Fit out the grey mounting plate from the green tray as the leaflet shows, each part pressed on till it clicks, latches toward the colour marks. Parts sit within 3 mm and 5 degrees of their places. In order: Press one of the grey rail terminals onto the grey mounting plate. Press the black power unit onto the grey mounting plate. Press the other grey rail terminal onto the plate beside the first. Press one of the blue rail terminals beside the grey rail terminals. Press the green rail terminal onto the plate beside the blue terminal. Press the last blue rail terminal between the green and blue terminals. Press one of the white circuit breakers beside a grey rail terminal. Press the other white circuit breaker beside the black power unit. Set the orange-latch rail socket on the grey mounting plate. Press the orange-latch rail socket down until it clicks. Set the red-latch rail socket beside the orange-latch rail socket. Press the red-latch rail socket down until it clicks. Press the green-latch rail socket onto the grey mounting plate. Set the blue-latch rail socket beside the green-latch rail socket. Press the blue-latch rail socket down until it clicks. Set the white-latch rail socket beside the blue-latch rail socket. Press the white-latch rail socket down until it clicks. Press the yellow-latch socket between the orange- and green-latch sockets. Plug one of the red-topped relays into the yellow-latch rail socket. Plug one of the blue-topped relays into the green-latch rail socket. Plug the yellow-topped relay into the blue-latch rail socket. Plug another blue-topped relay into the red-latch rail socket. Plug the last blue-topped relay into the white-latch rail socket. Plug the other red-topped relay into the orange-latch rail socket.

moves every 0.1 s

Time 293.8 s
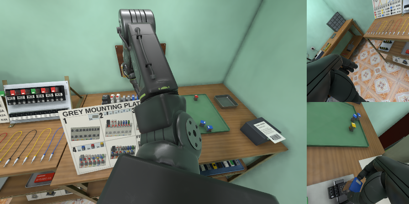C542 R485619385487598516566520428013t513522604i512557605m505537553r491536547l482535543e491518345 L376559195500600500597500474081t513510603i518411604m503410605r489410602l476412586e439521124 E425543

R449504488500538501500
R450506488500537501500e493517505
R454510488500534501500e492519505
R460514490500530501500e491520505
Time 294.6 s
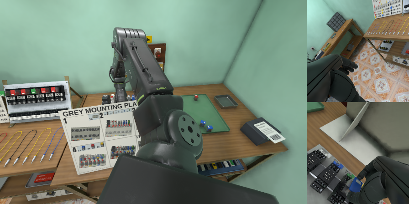C542 R461627379498598520513520403013t513522604i512557605m505537553r491536547l482535543e485530347 L377559195500600500597500474081t513510603i518411604m503410605r489410602l476412586e439521124 E425543

hold
hold
R501500499500500500500
hold
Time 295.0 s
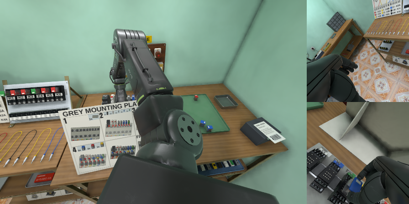C542 R461628379498598521512521403013t513522604i512557605m505537553r491536547l482535543e485530348 L377559195500600500597500474081t513510603i518411604m503410605r489410602l476412586e439521124 E425543

hold
Rt500519494r500501500
R501499500499500500500
R501499500497500499500
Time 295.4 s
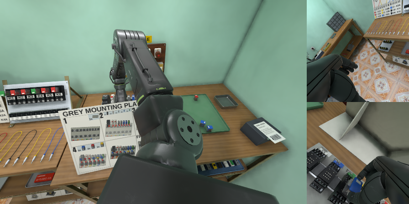C542 R461628379498598520512520403013t511522604i512557605m505537553r491536547l482535543e485531348 L377559195500600500597500474081t513510603i518411604m503410605r489410602l476412586e439521124 E425543

R501500501495500499500
R501500501494500499500
R502501501494500499500
R501501500
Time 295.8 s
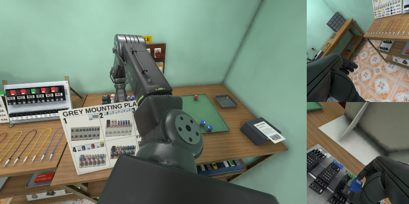C542 R461629380499599514513514402013t511522604i512557605m505537553r491536547l482535543e485534348 L377559195500600500597500474081t513510603i518411604m503410605r489410602l476412586e439521124 E425543

hold
R501500499499500500500
hold
Rt503519494
